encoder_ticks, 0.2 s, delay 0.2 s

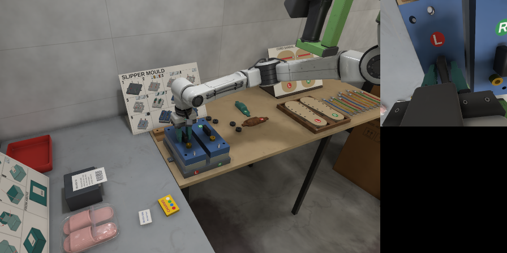R joints -16 68 -90 82 68 -87 96, 700 468 80, 0 0 -100, 5 -100 0, 32. Torso joints 486. Base. Camera -56 762 717, 75 -32 -58, -39 -92 1
1871,2820,1019,2985,2823,1062,3140,32,486,0,0,2048

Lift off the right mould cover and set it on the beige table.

1884,2849,1027,3020,2850,1039,3156,32,487,0,0,2048
